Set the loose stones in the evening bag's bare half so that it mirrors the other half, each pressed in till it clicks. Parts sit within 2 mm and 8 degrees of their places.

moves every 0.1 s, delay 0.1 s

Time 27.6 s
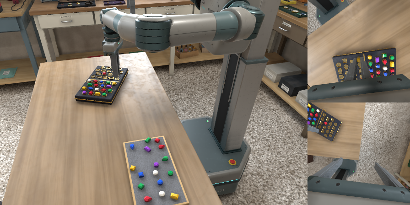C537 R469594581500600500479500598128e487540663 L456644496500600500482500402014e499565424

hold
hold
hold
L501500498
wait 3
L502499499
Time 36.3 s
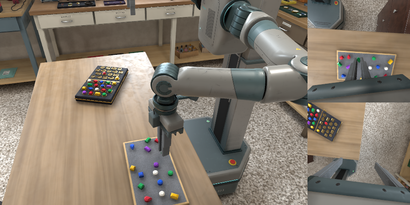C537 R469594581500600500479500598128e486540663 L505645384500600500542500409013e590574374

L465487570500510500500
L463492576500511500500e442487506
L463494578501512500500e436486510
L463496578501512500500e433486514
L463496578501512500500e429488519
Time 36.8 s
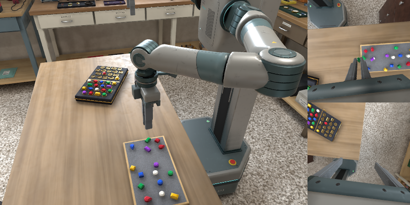C537 R469594581500600500479500598128e486540663 L491641413500600499527499404013e567569377

L463498578500512500500e428489523
L463498578500512500500e428491527
L463499578501512501500e429492532
L462498578501512501500e428493538
L463499577501512501500e430493543
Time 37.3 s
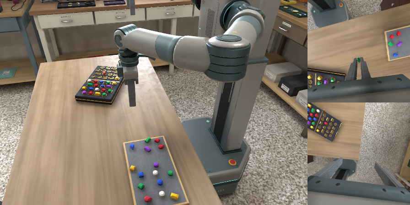C537 R469595581500600500479500598128e486540663 L475641443500600499511499401013e539565388

L463499578501512500500
L463499577500512500500
L463499578500512501500
L463499577500512501500
L463500577501512501500e445501562
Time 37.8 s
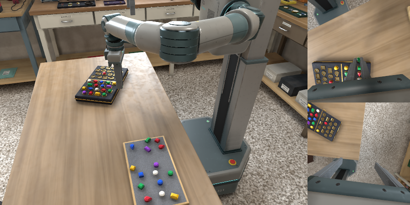C537 R469595581500600500479500598128e487540663 L460641474501600499495499400013e512563409

L465501573501511501500
L472502560501509501500
L480504543500506501500
L489506524
L495507510501502501500
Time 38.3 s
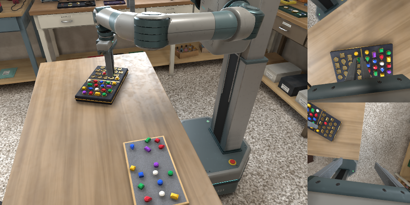C537 R469595581500600500479500598128e487540663 L449643497501600499483499401013e497564428

L499506502
hold
hold
hold
hold
hold
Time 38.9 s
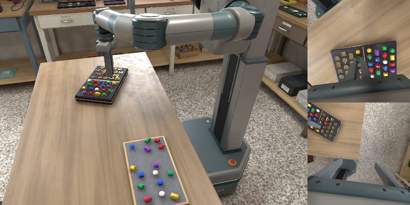C537 R469595581500600500479500598128e487540663 L448644497500600500482500402013e497565428

hold
L502499498
L502499497
hold
hold
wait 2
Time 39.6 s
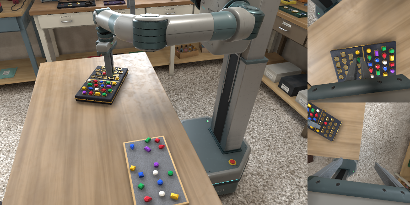C537 R469595581500600500479500598128e487540663 L448644497500600500482500402013e497565428

L501502500
L501505500
L501508500
L501508500
L501509500
L501509499
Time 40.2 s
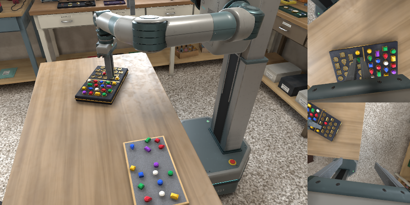C537 R469595581500600500479500598128e487540663 L448647497500600500482500402013e497567428

L501509499
L501512499
hold
hold
L502506499
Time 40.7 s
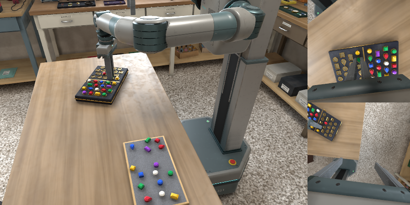C537 R469594581500600500479500598128e486540663 L448647497500600500482500402013e497568428

L502501499
L502499499
hold
hold
hold
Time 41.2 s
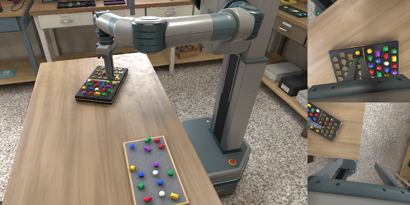C537 R469595581500600500479500598128e487540663 L448647497500600500482500402013e497567428

hold
hold
L502499499500499500510
L502499499500499500507
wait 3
L501499500500500500500
L500495500
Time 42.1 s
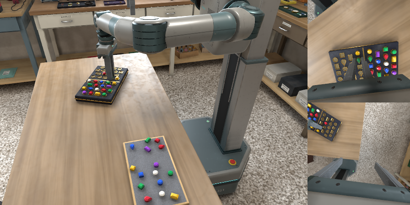C537 R469594581500600500479500598128e487540663 L448647497500600500483500402020e497567428

L500488500
L502484495500498500500
L505485487500495500500
L511490470500488500503e516492476
L516494450500479500500e526494462
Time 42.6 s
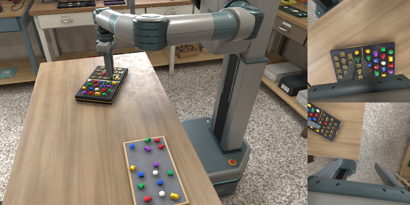C537 R469595581500600500479500598128e487540663 L449643494500600500487500401023e499565425

L521496433500472500500e537495450
L524497425500468500500e544497446
L526498422500467500500
L526499422500467500500
L526499422500467499500
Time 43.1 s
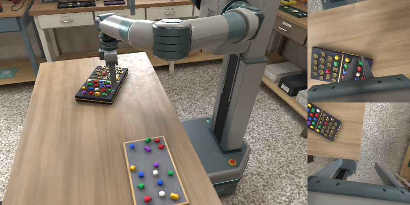C537 R469594581500600500479500598128e487540663 L458642466499600500528500404023e516563404

L525499421500467499500
L525499421500467499500e553503461
L525499421500467500500e555502464
L525499421499467500500
L526499422499467500500
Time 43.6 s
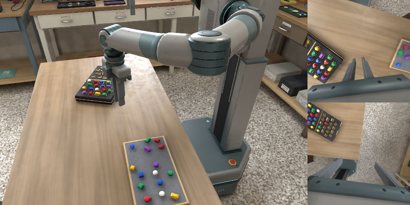C537 R469594581500600500479500598128e487540663 L467642434500600501568501427023e539565388

L526499422499467500500
L525499422499467500500
L525499422500467500500e545505483
L525500422500466500500
L525500422500466500500
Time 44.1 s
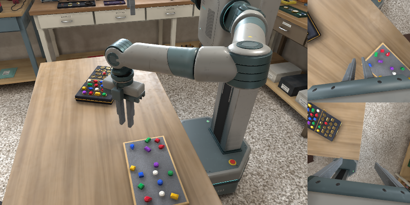C537 R469594581500600500479500598128e486540663 L477642403500600501594500465023e559567379

L525500422499467500500
L525501423499467500500
L525502424499468500500
L522507433499471500500
L518513448499478500500
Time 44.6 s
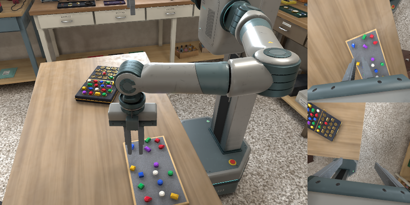C537 R469594581500600500479500598128e486540663 L487643372500600501600500509023e572571376

L512517467499486500500e502504499
L506516483499492500500e498502500
L502510494
L501504499499499500500
L501501501
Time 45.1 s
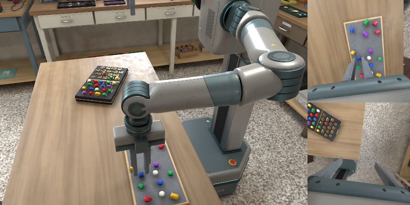C537 R469594581500600500479500598128e486540663 L489649364500600500598500522023e574572376

hold
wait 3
L500498502
L500498503
hold
hold
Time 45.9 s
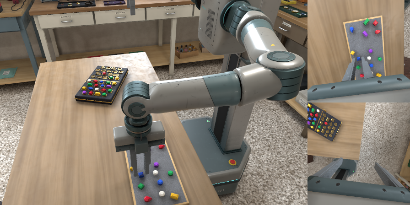C537 R469594581500600500479500598128e486540663 L489649364500600500598500522023e573572376

hold
L500505501
L500510501
L500511501
L501508501
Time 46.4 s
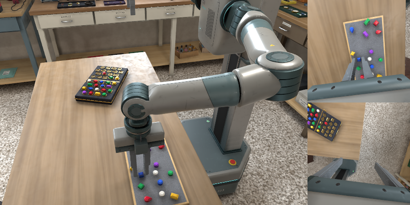C537 R469594581500600500479500598128e486540663 L489652364500600500598500522023e573573376

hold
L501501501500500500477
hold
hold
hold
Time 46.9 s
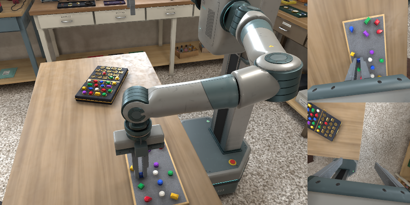C537 R469594581500600500479500598128e486540663 L489653364500600500598500522013e573573376

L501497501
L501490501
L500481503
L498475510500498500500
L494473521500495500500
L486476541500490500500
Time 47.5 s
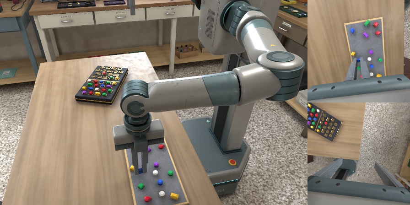C537 R469594581500600500479500598128e486540663 L488647366500600500597500524013e573571376

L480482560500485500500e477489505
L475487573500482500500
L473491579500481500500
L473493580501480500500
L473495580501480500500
